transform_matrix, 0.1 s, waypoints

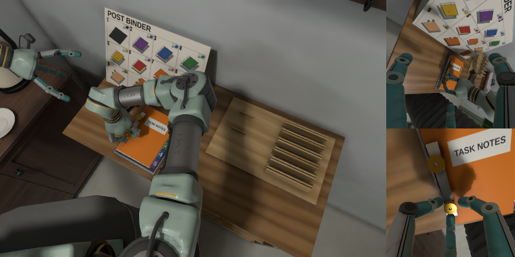R 466 -72 52, -1 -1 -100, -99 -15 1, 32, tips 0 -24 146, 21 12 146, -20 12 146. L 619 65 234, 2 -71 -71, 42 -64 65, 142, tips 0 82 147, 71 -41 147, -71 -41 147. Base. Camera 99 -289 866, 40 -3 -92, -14 -99 -3
right matrix: 0.152 -0.988 -0.008 0.466 -0.988 -0.152 -0.012 -0.072 0.010 0.010 -1.000 0.052; gripper: 0.032; thumb: 0.000 -0.024 0.146; index: 0.021 0.012 0.146; middle: -0.020 0.012 0.146
left matrix: 0.908 0.418 0.023 0.619 0.311 -0.635 -0.707 0.065 -0.281 0.649 -0.707 0.234; gripper: 0.142; thumb: 0.000 0.082 0.147; index: 0.071 -0.041 0.147; middle: -0.071 -0.041 0.147
base: 0.000 0.000 0.000

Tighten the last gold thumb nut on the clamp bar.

right matrix: 0.722 -0.692 -0.003 0.465 -0.692 -0.722 -0.006 -0.072 0.002 0.007 -1.000 0.052; index: 0.021 0.011 0.146; middle: -0.021 0.012 0.146
left matrix: 0.908 0.419 0.023 0.619 0.311 -0.637 -0.706 0.065 -0.281 0.648 -0.708 0.234
base: 0.000 0.000 0.001
